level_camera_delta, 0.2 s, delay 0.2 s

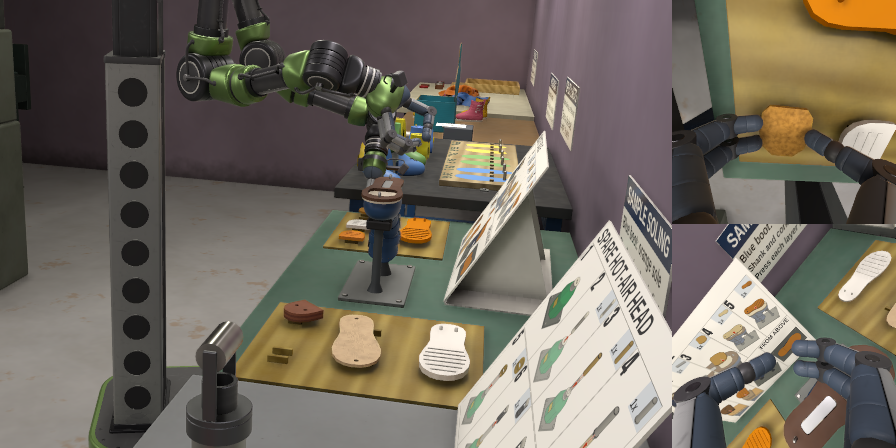R 176 255 1488, 62 71 -34, -73 36 -59, 16, tips 0 -17 129, 12 16 131, -12 16 131. L 117 514 1978, 0 100 -2, -19 -2 -98, 40, tips 0 29 129, 12 -28 131, -12 -29 131. Base. Camera 1305, 1 27 96, 100 -5 0

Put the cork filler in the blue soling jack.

R500500500500500500499t500500500i500500500m500500500 L500474500494514482485t500494498i500504499m500504499 B500500500
